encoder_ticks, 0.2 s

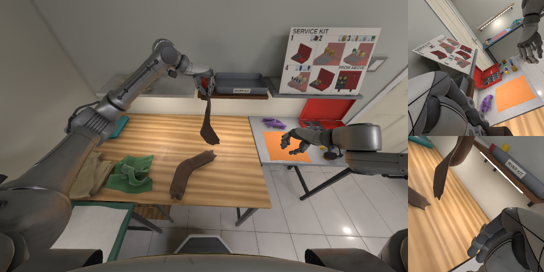R joints 71 102 -111 130 19 -13 65, 495 -378 243, 8 5 -100, 86 50 9, 20, tips 16 32 134, 25 68 135, 6 69 136, -11 70 131. L joints 65 32 -35 95 84 -70 -15, 685 -21 407, 6 -25 -97, -21 94 -26, 0, tips 17 -40 135, 25 -51 135, 8 -53 136, -11 -51 132. Torso joints 819. Base. Head 0 48. Camera 134 -2 736, 67 0 -75, 0 -100 0
2858,3208,783,3531,2269,1902,2788,20,16,32,134,25,68,135,6,69,136,-11,70,131,2782,2414,1653,3129,3006,1249,1882,0,17,-40,135,25,-51,135,8,-53,136,-11,-51,132,819,0,0,2048,2047,2595

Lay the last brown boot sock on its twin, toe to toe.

2858,3208,783,3531,2269,1903,2788,20,15,32,135,25,68,135,6,70,135,-11,70,131,2788,2406,1654,3105,3031,1239,1841,0,23,-85,110,18,-27,122,5,-38,128,-11,-52,132,819,0,0,2048,2047,2595
